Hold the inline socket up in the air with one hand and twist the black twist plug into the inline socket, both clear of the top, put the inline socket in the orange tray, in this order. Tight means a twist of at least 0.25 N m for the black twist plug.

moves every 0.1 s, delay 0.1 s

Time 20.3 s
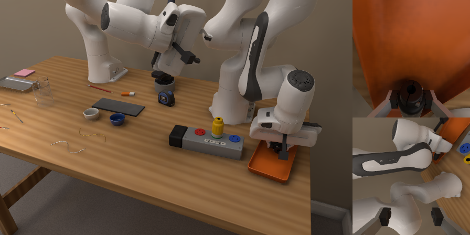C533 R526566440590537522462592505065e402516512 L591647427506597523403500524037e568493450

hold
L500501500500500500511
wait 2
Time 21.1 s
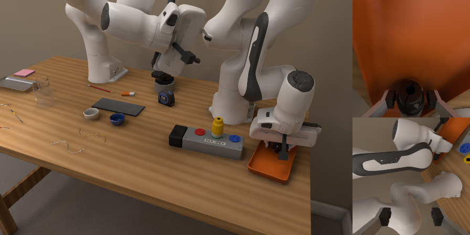C533 R526566440590537522462592505065e402516512 L591647427506597523403500524048e568493450

L500462499
L500454500
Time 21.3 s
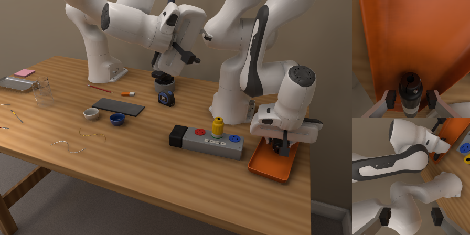C533 R526566440590537522462592505065e402517512 L591642427506597523403500524048e569490459

L500452500e505494586
L501455500
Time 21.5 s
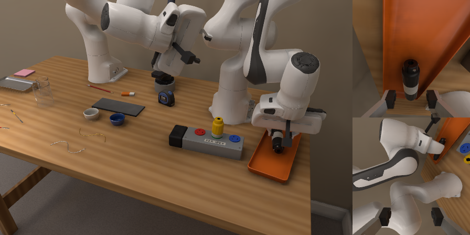C533 R526566440590537522462592505065e402517512 L591632427506597523403500525048e572486478

L501463500
L500474500
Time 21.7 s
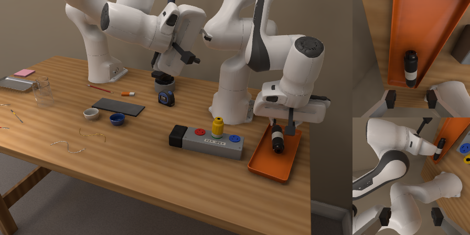C533 R526566440590537522462592505065e402517512 L591622427506597522403500525048e571487495

L500486500
hold
